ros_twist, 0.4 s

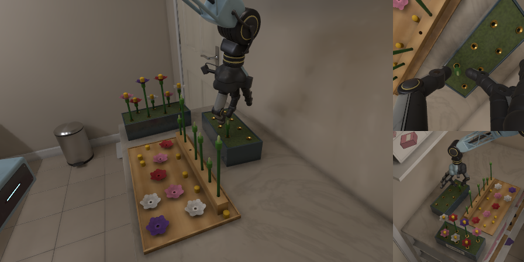R 738 343 159, -5 15 -99, 73 68 6, 26, tips 0 -26 175, 30 116 164, 0 24 178, -30 116 164. Camera 543 -266 479, 13 85 -51, 98 -18 -5

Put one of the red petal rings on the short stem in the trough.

twist: {linear: {x: -0.123, y: 0.031, z: 0.114}, angular: {x: -0.06, y: -0.05, z: 0.60}}
gripper: {position: 0.056}
thumb: {thumb_x: 0.000, thumb_y: -0.035, thumb_z: 0.000}
index: {index_x: 0.000, index_y: 0.010, index_z: -0.008}
middle: {middle_x: 0.000, middle_y: 0.034, middle_z: 0.000}
ring: {ring_x: 0.000, ring_y: 0.010, ring_z: -0.008}
